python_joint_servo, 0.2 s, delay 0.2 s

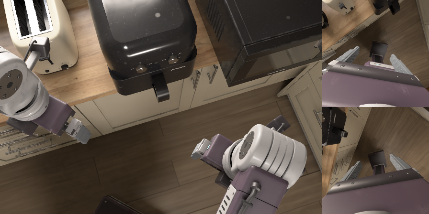R joints -2 25 51 5 103 6, 451 -156 1284, 0 8 -100, -5 -100 -8, 100. L joints -4 12 55 0 113 4, 373 164 1348, 0 0 -100, 0 -100 0, 110. Torso joints 743. Camera 342 -79 1950, 24 13 -96, 47 -89 0
right.servo_j([-0.028, 0.441, 0.896, 0.080, 1.798, 0.101])
right.gripper.move(0.100)
left.servo_j([-0.073, 0.214, 0.964, 0.001, 1.965, 0.074])
left.gripper.move(0.110)
torso.move(0.743)

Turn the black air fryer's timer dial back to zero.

right.servo_j([0.025, 0.489, 1.072, 0.338, 1.521, 0.197])
right.gripper.move(0.079)
left.servo_j([-0.073, 0.213, 0.965, 0.001, 1.964, 0.074])
